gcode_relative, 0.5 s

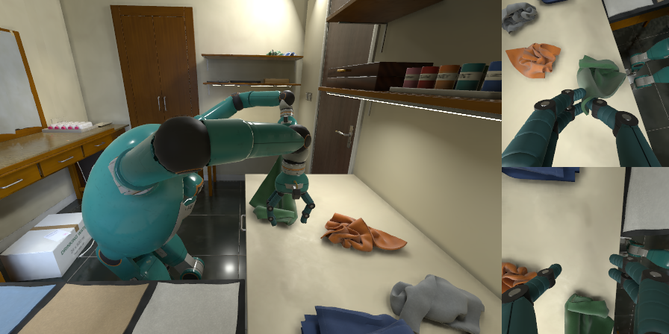R 504 -214 977, 0 0 -100, -99 -11 0, 69, tips 0 -44 145, 12 43 147, -12 42 147. L 523 187 1065, 4 -46 -89, -98 17 -13, 0, tips 0 7 147, 12 -7 148, -12 -5 147. Base. Camera 432 -778 1347, -6 93 -36, 100 7 1

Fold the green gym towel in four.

T1 G91 G1 X0.0 Y0.0 Z0.0 A0.0 B0.0 C0.0 S70.0
T2 G91 G1 X-1.0 Y6.8 Z31.0 A-1.4 B-3.6 C2.1 S0.0
